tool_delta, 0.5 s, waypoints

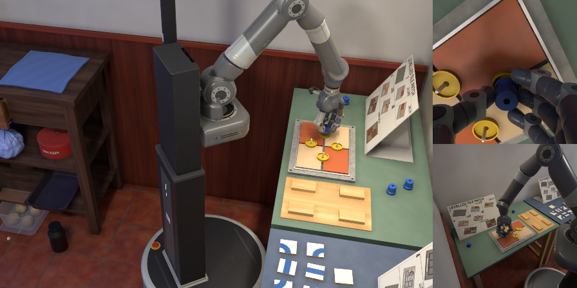R 465 1324 1763, 0 100 0, 73 0 68, 25, tips 0 -23 176, 30 16 176, 0 25 179, -30 15 176. Base. Camera 1390, 0 63 78, 100 -1 0

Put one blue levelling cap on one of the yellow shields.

R500502501500499619485t500508497i500499500m500488497r500500500 B500500500
